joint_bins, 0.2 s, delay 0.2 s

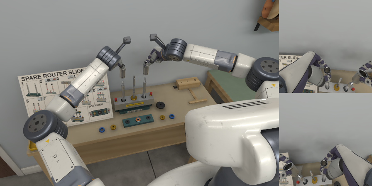R joints 103 28 -99 80 -113 53 -82, 732 -61 314, 22 51 -83, 92 -40 0, 12, tips 15 27 124, 15 64 125, 7 45 62, -10 43 56, -22 42 51. L joints 84 28 -70 80 53 -67 87, 733 67 314, 22 -52 -82, -92 -39 0, 12, tips 15 -27 124, 16 -64 126, 7 -45 63, -10 -43 56, -22 -42 51. Torso joints 683. Base. Camera -32 203 890, 69 -21 -70, -26 -97 4

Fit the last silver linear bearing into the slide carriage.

128 128 128 128 127 128 128 0 128 128 128 128 128 128 128 128 128 128 128 128 128 128 128 127 128 128 129 126 129 128 0 128 128 128 128 128 128 128 128 128 128 128 128 128 128 128 128 128 128 128
